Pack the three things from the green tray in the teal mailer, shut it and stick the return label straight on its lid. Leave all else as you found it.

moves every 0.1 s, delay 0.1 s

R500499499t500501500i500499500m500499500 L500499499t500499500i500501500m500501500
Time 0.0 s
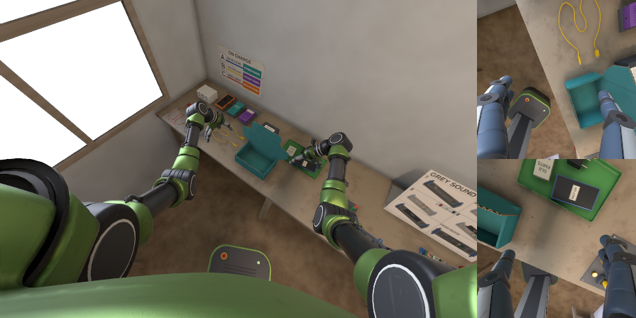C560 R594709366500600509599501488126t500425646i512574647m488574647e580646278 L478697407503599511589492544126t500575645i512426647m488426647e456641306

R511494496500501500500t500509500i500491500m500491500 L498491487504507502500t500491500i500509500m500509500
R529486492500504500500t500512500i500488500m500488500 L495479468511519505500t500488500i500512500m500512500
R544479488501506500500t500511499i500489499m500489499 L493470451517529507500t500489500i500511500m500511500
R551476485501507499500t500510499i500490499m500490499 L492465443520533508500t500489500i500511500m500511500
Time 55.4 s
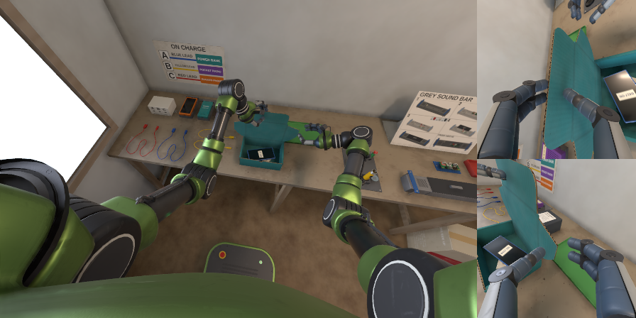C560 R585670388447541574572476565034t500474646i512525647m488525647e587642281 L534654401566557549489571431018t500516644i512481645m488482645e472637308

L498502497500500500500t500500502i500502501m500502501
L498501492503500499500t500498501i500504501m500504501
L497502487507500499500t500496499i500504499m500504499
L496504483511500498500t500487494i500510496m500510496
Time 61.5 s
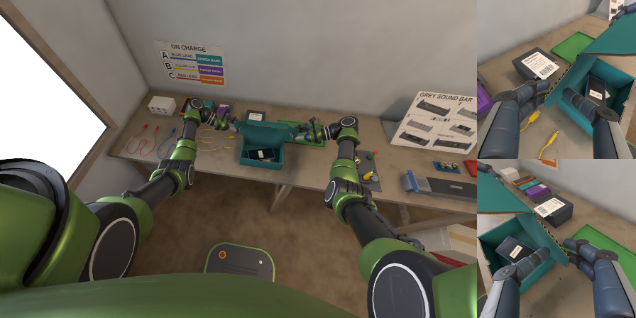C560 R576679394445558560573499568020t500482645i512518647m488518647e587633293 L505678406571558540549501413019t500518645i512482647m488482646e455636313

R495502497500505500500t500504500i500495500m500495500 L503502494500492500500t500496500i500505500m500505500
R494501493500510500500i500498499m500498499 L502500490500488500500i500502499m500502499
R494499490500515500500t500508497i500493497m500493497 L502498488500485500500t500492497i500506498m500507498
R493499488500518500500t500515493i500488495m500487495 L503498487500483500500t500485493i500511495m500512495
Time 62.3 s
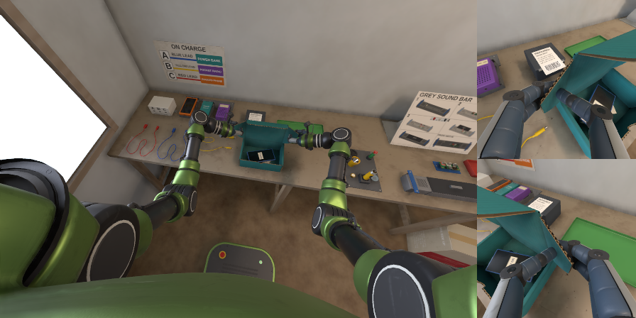C559 R572679390468560573591499541000t500493642i512506643m488511645e577648275 L507679401552560560575501434000t500507642i512494643m488488645e457649292

R490499493496518499500t500516492i500487494 L506499491497483502500t500484492i500512494m500520491
R489499493496519499500 L508499491497481502500
R487499494496520500500 L510499490497480501500i500513494
R487499495496520500500 L511499490497480501500t500485493
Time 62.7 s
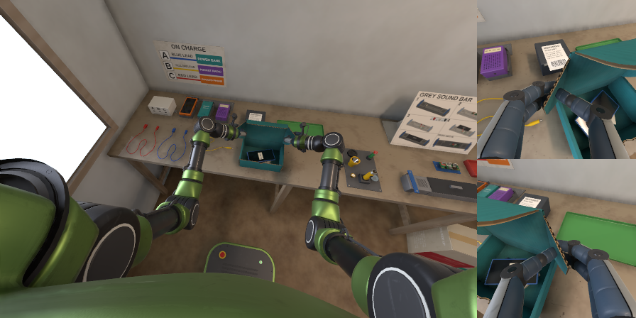C559 R570679388486564575598499519000t500493642i512506643m488510645e572652266 L509679398536564568588501452000t500506642i512494643m488489645e459652284

R486499495496521500500 L512500491497479501500
R485500496497521500500 L512500493497479501500
R485501497498522500500i500486493m500484493 L512501493497479500500
R485501498498522501500 L513501494497479500500i500514493m500516492
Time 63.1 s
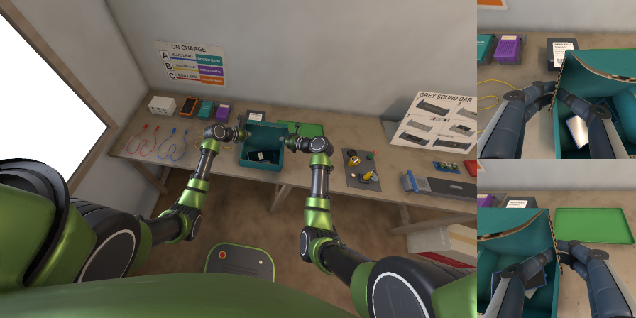C559 R566679387503567574600500496000t500493642i512506644m488508645e568654262 L512679396520567572596500473000t500507642i512494643m488491645e461654279

R486501498498520501500 L512501494498480500500
R489501498499513501500 L509501496499487500500
Ri500484492m500487493 L506501497
R496501499500502500500 L503501498500498500500
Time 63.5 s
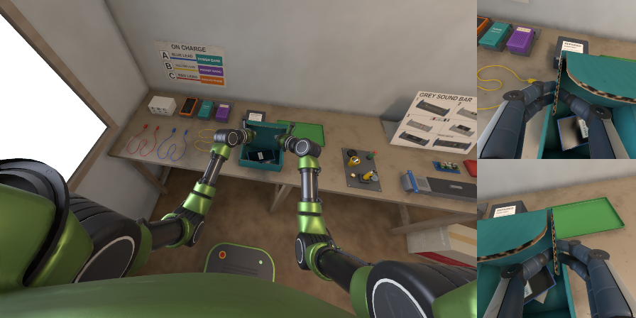C559 R563679387518568571597501474000t500492642i512507643m488507645e564655258 L515679395504568573600500494000t500507643i512493643m488492645e463655276

Li500516493m500514494
hold
R498500499499499500500 L501501499499501500500
R498503495502498499500 L500503496502502499500
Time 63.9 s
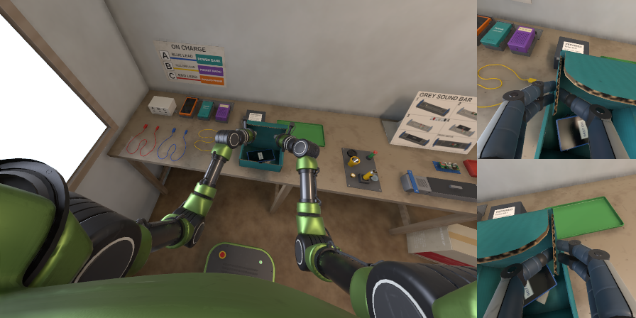C559 R563679387519568571596501473000t500492642i512507643m488507645e564655257 L515679395504568573600499496000t500507643i512493643m488492645e463655275

R497507490508497498500 L499507490508503499500
R496511484513496497500 L498512484514504498500
R495515481515495497500 L498515481516505499500
R496517482515494496500 L497517482516506499500
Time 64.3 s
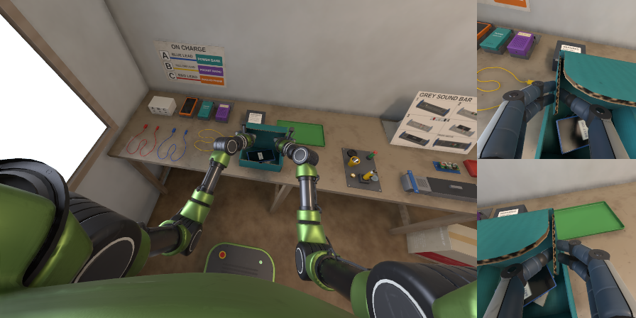C559 R562681383518557580597502476000t500492642i512507643m488507644e564657249 L514681391508557582600498492000t500507643i512493643m488493645e460657267

R496519484514493495500 L497519484514507500500
R496521485513493495500 L498521486514507500500
R496523487514493494500t500516492i500482491m500488494 L499523487515507501500i500517492
R497524488515494493500 L499524489516506502500
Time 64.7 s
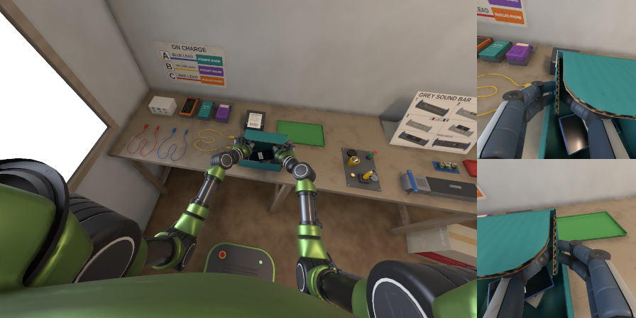C559 R562685379515543589598501483000t500493642i512508643m488507644e564658242 L513685387514543589599499485000t500507643i512492643m488493645e457658261

R497525489515494493500 L499524490517506502500
R498521492512495494500 L499521492514504502500
R498514496507497496500 L500513495509503501500t500485492i500519491m500511494
hold
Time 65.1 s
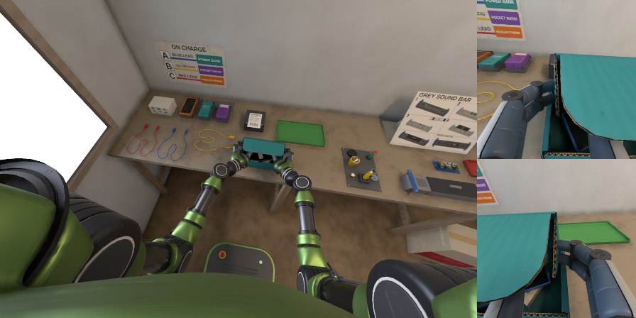C559 R561691375513524596599496488000t500492643i512508643m488506644e563658236 L513691383518524595598504481000t500507643i512492644m488493645e455658255

hold
hold
hold
R497503500t500508496i500490496m500494497
R497502499t500501500i500499500m500499500
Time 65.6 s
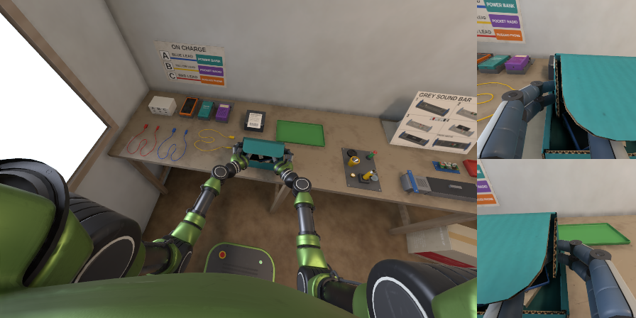C559 R561692375513523596599495488000t500492643i512508643m488506644e563658236 L512691383518523596598504480000t500507643i512492644m488493645e455658255

R497502497t500498500i500501500m500501500
R497501493499498500500t500497500i500502500m500502500
R497497482498497500500t500497500i500501500m500503500
R497493470497495501500t500499503i500505503m500503502
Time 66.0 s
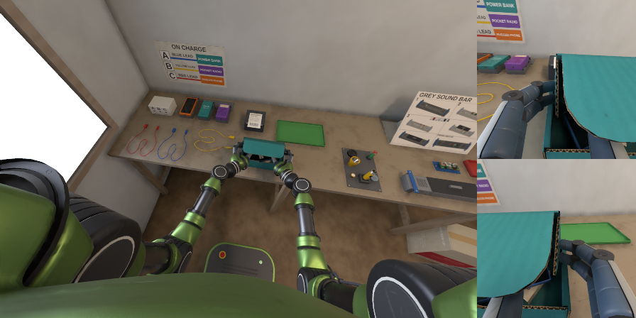C559 R561692372511525596599495490005t500489643i512513644m488510645e563658233 L513691383518523596598505480000t500507643i512492643m488493645e455658254

R502488463495493501500i500505502m500503501
R510484462493491501500t500501502
R521478467490489501500t500505500
R528473475487488501500t500504500
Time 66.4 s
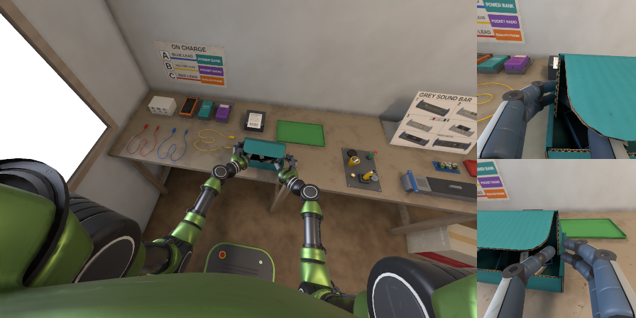C559 R562688361503531595600496498008t500490646i512517646m488513646e561658225 L513691383519523596598505480000t500507643i512493643m488493645e455658255

R524464490484490501500t500509496i500492498m500493498
R513457506483494501500t500503500i500497500m500497500 Lt500486493i500519490m500512494
R499456521483497501500i500496501m500496501
R486461530485499500500t500498502i500498501m500498501
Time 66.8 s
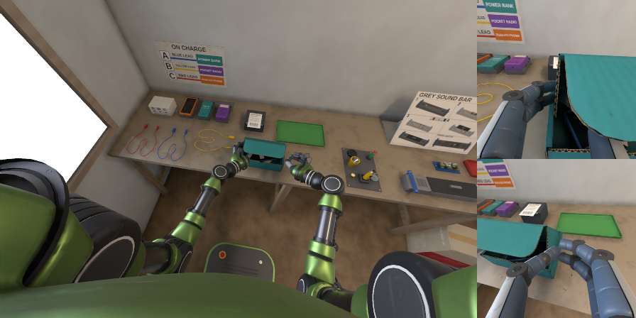C559 R568674360492550586600499510000t500496645i512514646m488509646e562658233 L513691383519523596598505480000t500507643i512493643m488493645e455658255

R473473535488500500500i500496500m500496500
R463486537491500500500i500495500m500495500 Lt500489495i500514493m500509496
R456496538493500500500i500495500 Lt500496499i500505498m500503499
R455501537495500499500i500495500 Lt500501500i500499500m500499500
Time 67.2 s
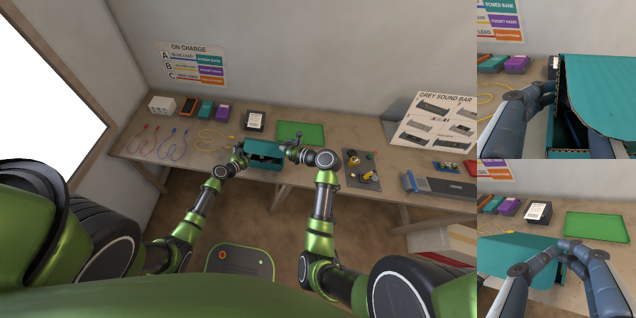C559 R557667372492561579600500510000t500494646i512509647m488505647e565657248 L513691383519523596598505480000t500508643i512492643m488492645e455658255

R465506529496500499500t500502499i500498499m500498499 L501502498t500502500i500498500m500498500
R477511519t500510495i500494497m500492496 L501502497t500503500i500497500m500497500
R489516509t500516491i500489495m500487494 L499499491499501500500t500503500
R495518502t500521486i500484492m500482490 L497495482498502500500
